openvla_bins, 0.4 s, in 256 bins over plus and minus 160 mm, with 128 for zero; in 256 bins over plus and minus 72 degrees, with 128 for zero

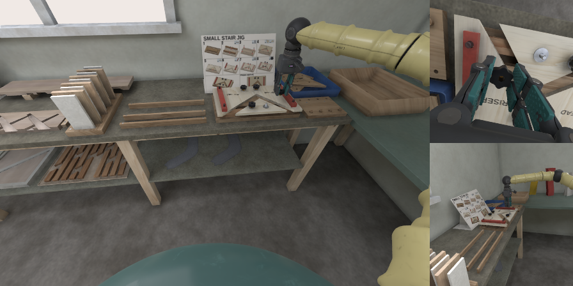R 308 -248 792, 1 70 71, -100 1 1, 30. Base. Head -2 45. Camera 493, 0 -71 -71

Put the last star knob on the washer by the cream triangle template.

84 142 126 128 121 121 46 128 128 128 128 128
